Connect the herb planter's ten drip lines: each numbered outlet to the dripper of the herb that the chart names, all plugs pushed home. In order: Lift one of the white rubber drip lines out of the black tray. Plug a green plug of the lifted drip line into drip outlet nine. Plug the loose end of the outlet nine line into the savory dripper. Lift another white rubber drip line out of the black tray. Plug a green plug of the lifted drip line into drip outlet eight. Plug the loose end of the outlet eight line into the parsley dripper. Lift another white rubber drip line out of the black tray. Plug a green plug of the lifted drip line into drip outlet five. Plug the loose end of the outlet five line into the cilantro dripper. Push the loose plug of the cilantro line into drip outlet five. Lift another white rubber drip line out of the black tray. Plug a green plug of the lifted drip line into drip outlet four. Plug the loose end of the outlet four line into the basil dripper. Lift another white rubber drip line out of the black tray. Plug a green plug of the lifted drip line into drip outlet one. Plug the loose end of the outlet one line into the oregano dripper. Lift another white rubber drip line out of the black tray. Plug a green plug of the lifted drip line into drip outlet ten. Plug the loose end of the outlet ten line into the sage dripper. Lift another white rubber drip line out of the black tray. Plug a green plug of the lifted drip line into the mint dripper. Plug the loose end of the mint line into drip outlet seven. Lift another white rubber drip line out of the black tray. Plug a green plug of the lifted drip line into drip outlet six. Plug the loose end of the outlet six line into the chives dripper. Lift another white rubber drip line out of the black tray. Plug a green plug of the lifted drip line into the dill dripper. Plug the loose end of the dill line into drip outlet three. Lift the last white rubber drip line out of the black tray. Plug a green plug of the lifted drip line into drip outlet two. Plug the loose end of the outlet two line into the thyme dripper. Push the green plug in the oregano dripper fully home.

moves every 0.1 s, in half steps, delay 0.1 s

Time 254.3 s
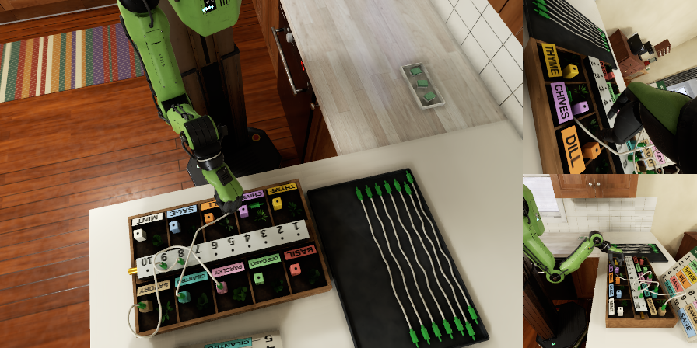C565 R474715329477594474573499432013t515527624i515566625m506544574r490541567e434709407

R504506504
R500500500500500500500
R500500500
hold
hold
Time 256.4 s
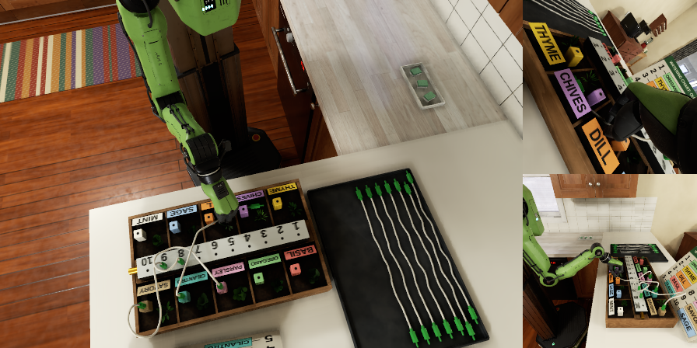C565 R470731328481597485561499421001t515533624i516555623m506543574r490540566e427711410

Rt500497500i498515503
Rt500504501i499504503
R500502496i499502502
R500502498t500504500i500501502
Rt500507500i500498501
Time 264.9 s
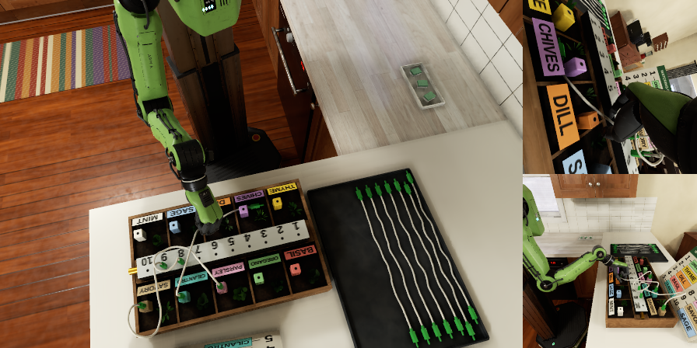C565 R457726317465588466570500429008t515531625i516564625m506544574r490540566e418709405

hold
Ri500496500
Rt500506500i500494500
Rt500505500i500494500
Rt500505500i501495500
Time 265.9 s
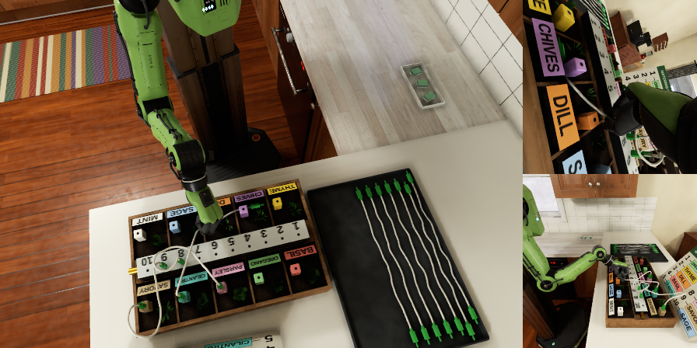C565 R457726316466588466570500429000t515544624i517553625m506544572r490540564e418709405

Rm500500497r500500497
Rm500500497r500500497
Ri501490496m500500497
Rm500500497r500501497
R502492502m500500497r500501497
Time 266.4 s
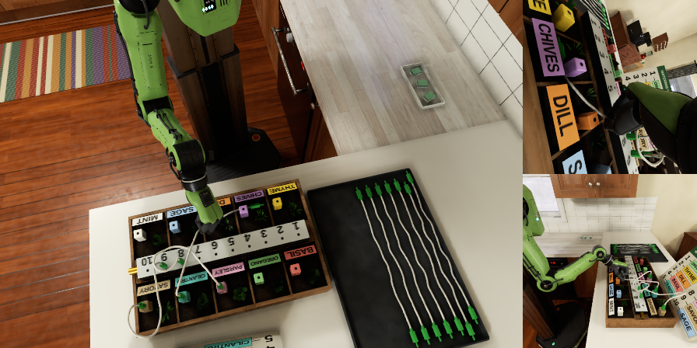C565 R457726317466588466570500429000t515543624i517553625m506544568r490540560e418709405

R504480502m500500497
R504470502m500500497r500501497
R504468504
R504468504m500501498
R504468504r500501499
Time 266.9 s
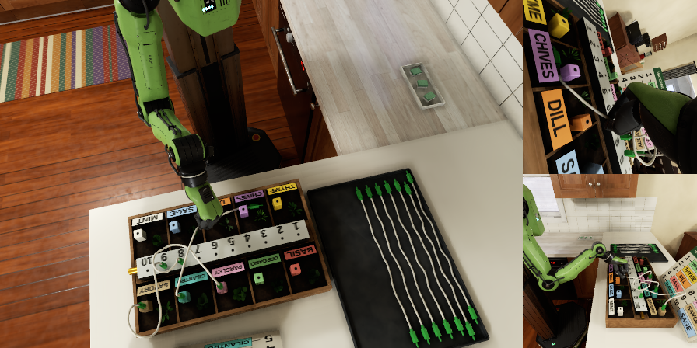C565 R458719317465588466570500429000t515543624i517553625m506544564r490542556e419708403

R504476502
R502488502
R500496500
hold
hold
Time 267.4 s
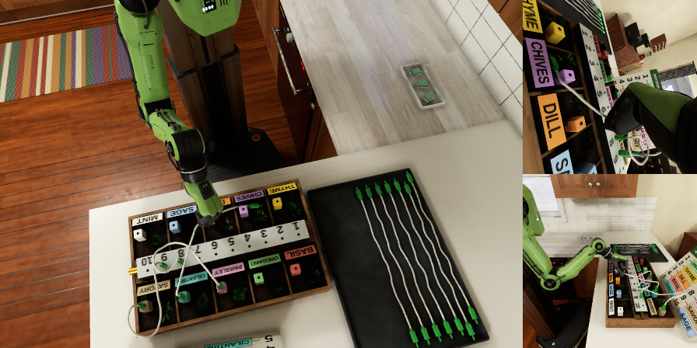C565 R458716318465588466570500429000t515543624i517553625m506545563r490543556e420708401

hold
hold
R502482500
R504462500
R504450502500500500500
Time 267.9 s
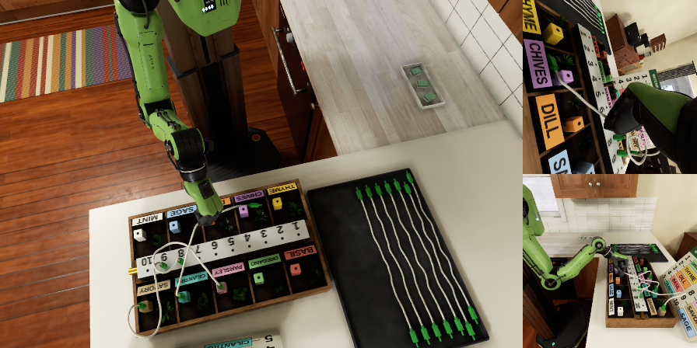C565 R459712318465587466570500429000t515543624i517553625m506545563r490543556e421707400

R502448502
R500448504500500502500
R498450508
R490458520498498504500
R481470532496496506500
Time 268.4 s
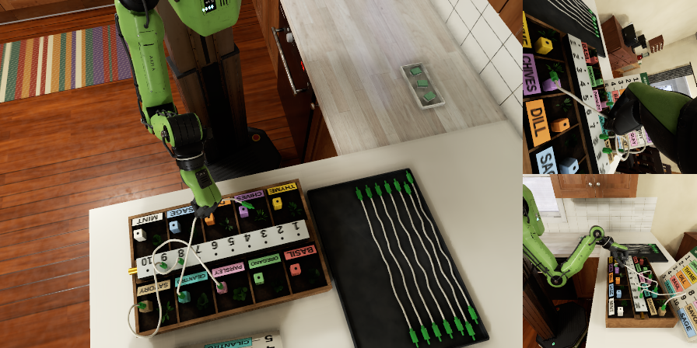C565 R458699320464586465570501429000t515543624i517553625m506545563r490543556e424704394

R473488541494494510500
R471500545494492510500
R473510545494490510500
R475516541494490510500
R479524536494492508500
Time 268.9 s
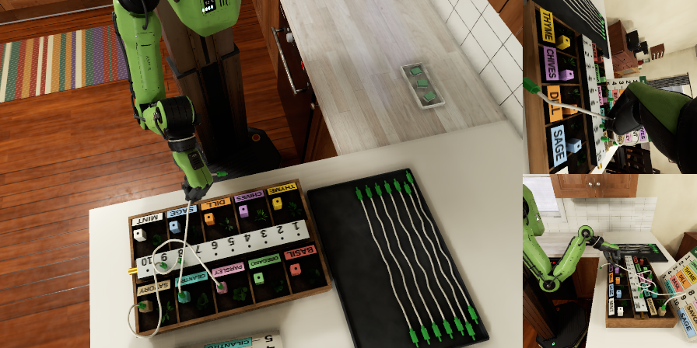C565 R451700330459581458575504434000t514544623i517553625m506545563r490543556e415707402

R481528532496492506500
R483530530496492506500
R485532526496490504500
R487532524496490504500
R489532524496492502500
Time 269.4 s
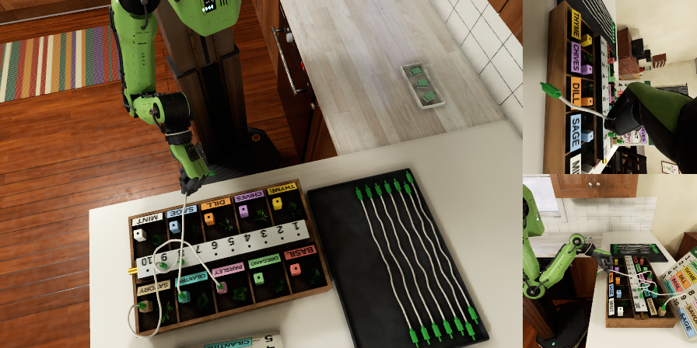C565 R447708337459577452580505440000t514544623i517553625m506545563r490543556e404709415

R493530522496492500500
R492528520498492500500
R494528516498494500500
R494530512498494500500
R494530512498494498500
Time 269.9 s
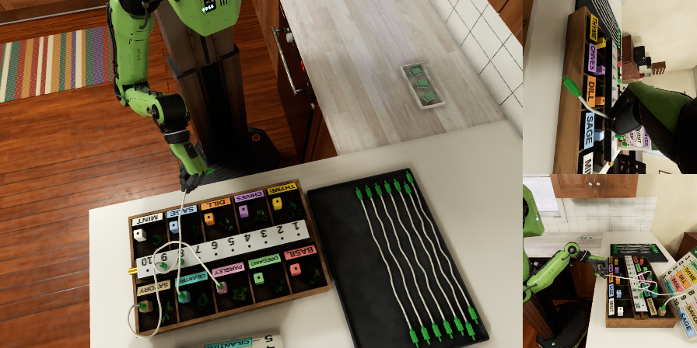C565 R445716341462576447584504445000t514544623i517553625m506545563r490543556e396708425

R494528514498494498500
R494526514498494498500
R496522514
R498514508
R500504504500498500500
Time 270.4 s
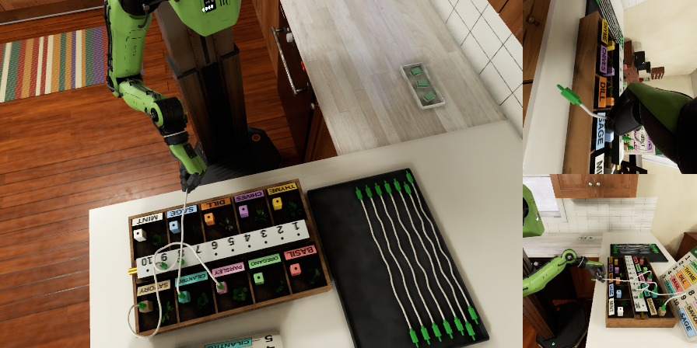C565 R444722344465576445586502449000t514544623i517553625m506545563r490543556e391706431

hold
hold
R500500500
R500500500
hold
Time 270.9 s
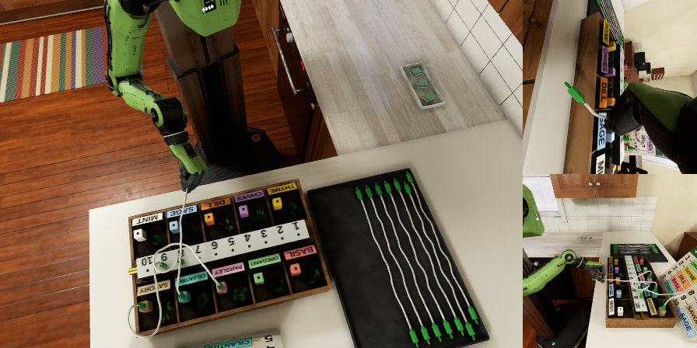C565 R444722344465575444586502449000t514544623i517553625m506545563r490543556e391706431

hold
hold
hold
R498512500
R498524502
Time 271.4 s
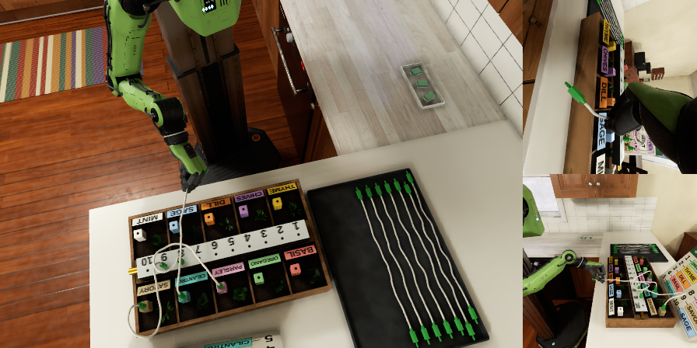C565 R444723344465575444586502449000t514544623i517553625m506545563r490543556e391706431

R496532504502498500500
R496532506
R496532506502498498500
R496530506
R496528506
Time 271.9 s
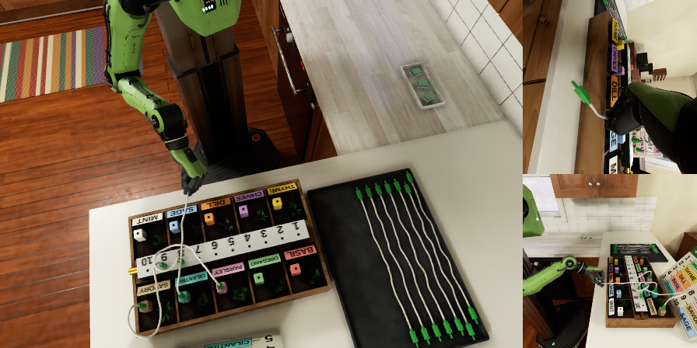C565 R443731345467577445587502450000t513544623i517553625m506545563r490543556e389705435

R496524506
R498514504
R500504502500500500500
R500500502
hold
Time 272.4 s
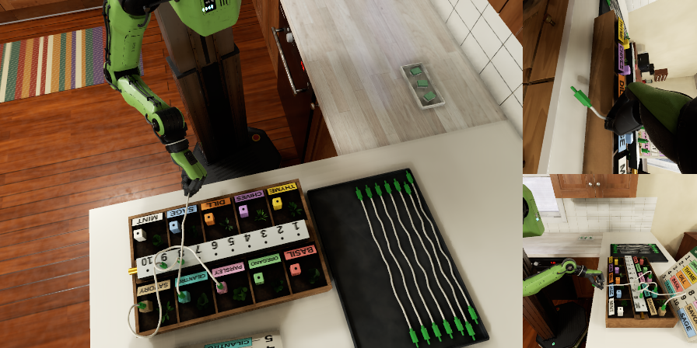C565 R442734346467577445587502451000t513544623i517553625m506545563r490543556e389705437

hold
hold
hold
hold
hold
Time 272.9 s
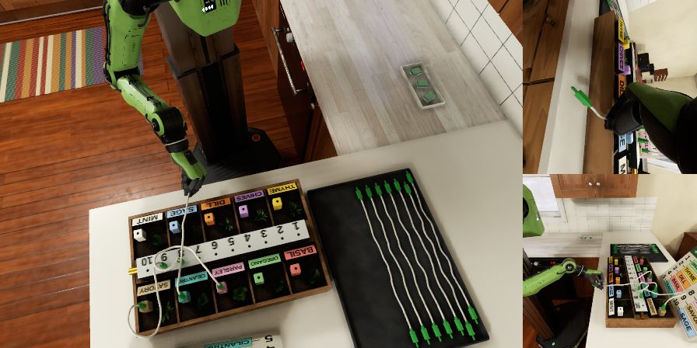C565 R442734346467577445587502451000t513544623i517553625m506545563r490543556e389705437

Rt502507498i501492497r500500501
Rt502497500i500501499m500499504r500499504
Rt502486501i499512500m500497507r500499505
Rt502482501i499515501m500499506r500497507
Ri499513501r500498507
Rt500492500m500500502r500499505
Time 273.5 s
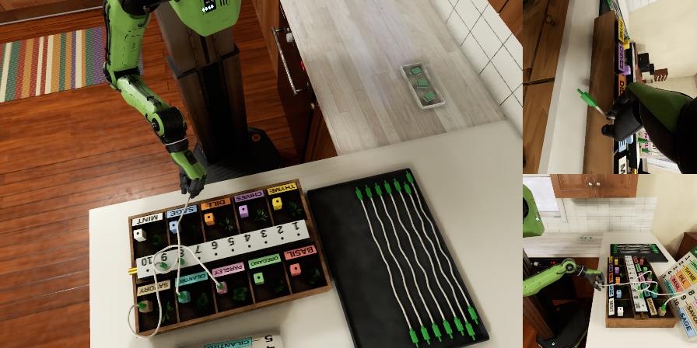C565 R442734346467577445587502451012t515528625i516566626m507543570r490540563e389705437

Rm500500502
Rm500500502
Rm500500502
Rm500500502
Rm500500502
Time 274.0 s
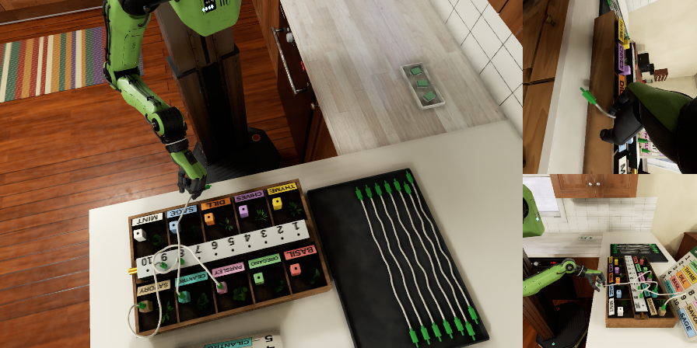C565 R442734346467577445587502451015t515525624i515568626m507543572r490540566e389705437

hold
hold
hold
hold
hold
R502492506
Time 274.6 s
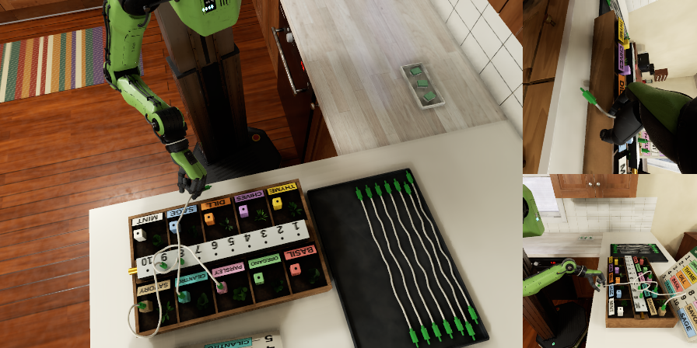C565 R442734346467577445587502451015t515525624i515568626m507543574r490540566e389705437

R506482512
R510474520502500500500
R513470528502498500500
R519478536502496498500
R529494543504494496500
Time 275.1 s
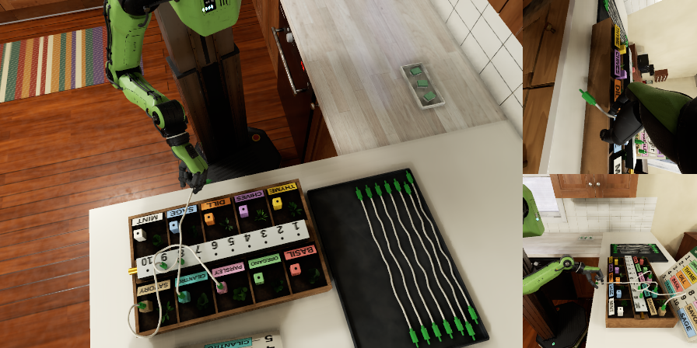C565 R444729351468578446588502452015t515525624i515568626m507543574r490540566e391706440

R535504545504494496500
R533508539504494496500
R523506525
hold
R502502502
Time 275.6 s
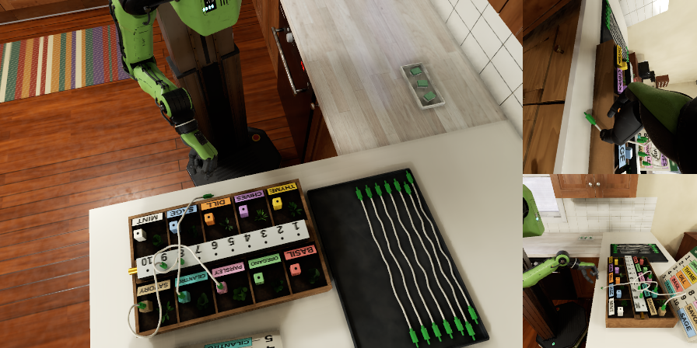C565 R452729360473580446590501456015t515525624i515568626m507543574r490540566e400708450

hold
hold
R502500502
hold
hold
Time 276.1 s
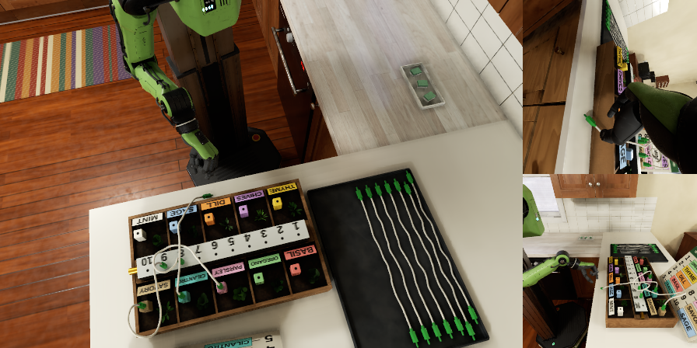C565 R452730360473580447590501456015t515525624i515568626m507543574r490540566e401708451

hold
R500504500502506492500
R500510500504512484500
R500516500503518476500
R500518500505520472500
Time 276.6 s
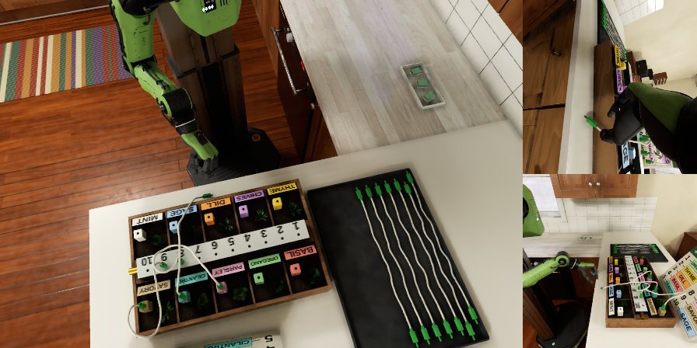C565 R452731360476583449587495451015t515525624i515568626m507543574r490540566e398707451

R500518500505520470500
R500520498505518470500
R502524490505516474500
R502528482504512480500
R501528474502508490500
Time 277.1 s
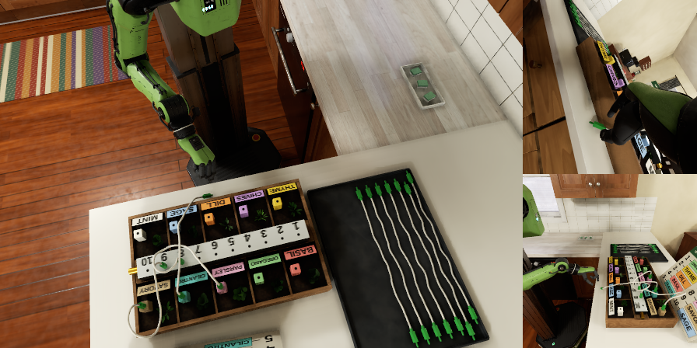C565 R453737359491589456574477436015t515525624i515568626m507543574r490540566e393705451

R501524472
R504514482
R502506494498500500500
hold
hold
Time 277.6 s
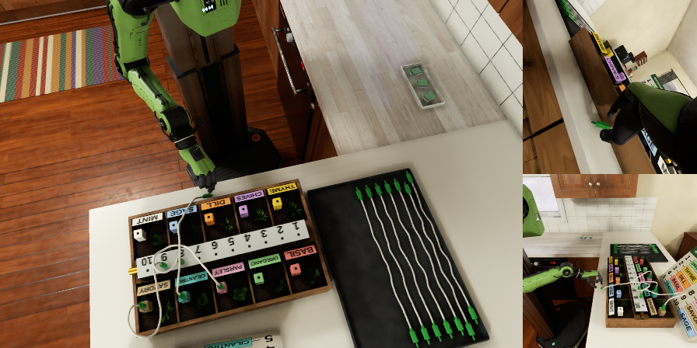C565 R453742355492590456571474435015t515525624i515568626m507543574r490540566e394706449

R500498500
hold
hold
hold
R500504498494496500500
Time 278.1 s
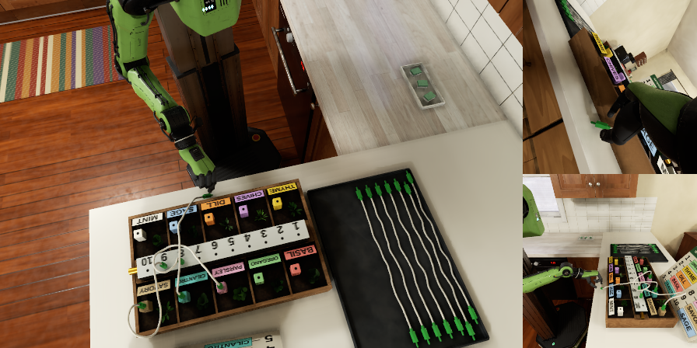C565 R453741355492590456571474435015t515525624i515568626m507543574r490540566e394706449

R500508494488492498500
R500510494482490496500
R498512494480488496500
R498516492484490498500
R498518488488494498500
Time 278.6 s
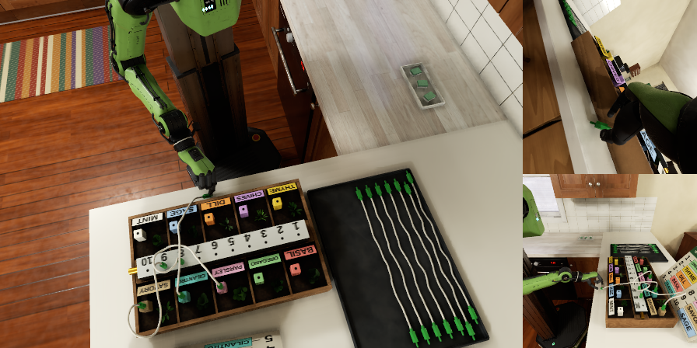C565 R453744352498582443576465445015t515525624i515568626m507543574r490540566e391704450

R500520486
R502520486498500500500
R502512492
hold
hold
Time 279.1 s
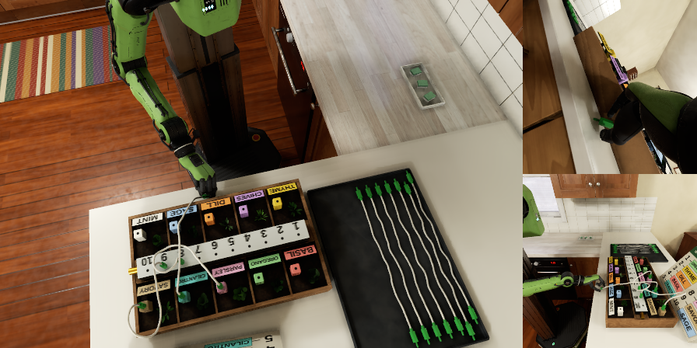C565 R453748350498581441576463447015t515525624i515568626m507543574r490540566e393705449

hold
hold
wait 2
R500500498t500505500i500494500
R500502498
Rt500505500i500494500
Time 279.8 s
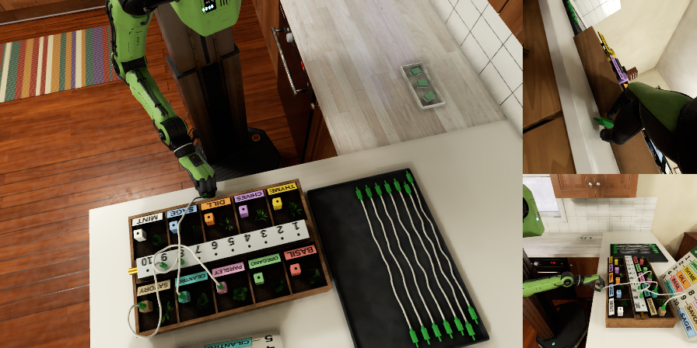C565 R453748350498581441576463447010t515529624i515564626m507543574r490540566e393705449

Rt500504500i500494500
Rt500504500i501494500
Rt500504500i501494500
Rt500504500i501493500
Rt500503499i500496498
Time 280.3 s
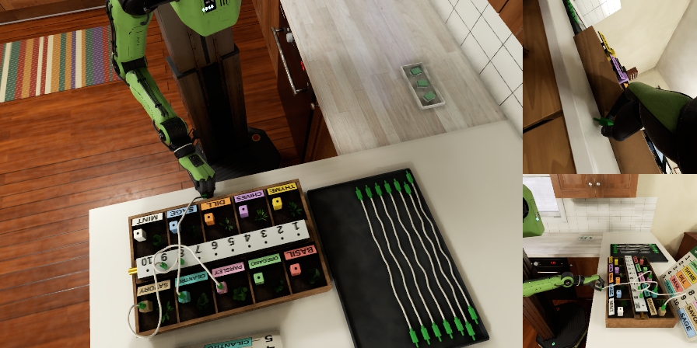C565 R453748350498581441576463447003t515533625i516558627m507543574r490540566e393705449

R500496502t500507497i501491496m500500499r500500499
R498474512t501514495i502486494m500500497r500500497
R501450528500496498500t502519493i503482492
R511432546496494496500i503483493m500500497r500500497
R521422556492494494500i503483493m500500497r500500497
